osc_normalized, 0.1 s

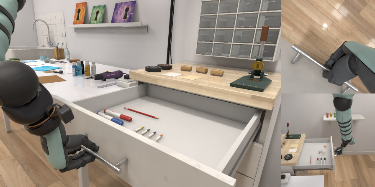R 147 -346 30, 81 38 -44, -39 -19 -90, 0, tips 15 39 123, 21 52 126, 5 49 125, -11 53 122, -30 55 109. Base. Camera 87 -742 301, 40 87 -29, 91 -41 3

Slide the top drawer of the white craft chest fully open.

[-0.036, -0.018, 0.001, 0.000, 0.000, 0.000, 1.00, 0.000, 0.000, 0.000, 0.000, 0.000, 0.000, 0.000, 0.000, 0.000, 0.000, 0.000, 0.000, 0.000, 0.000, 0.000, 0.000, 0.000, 0.000]
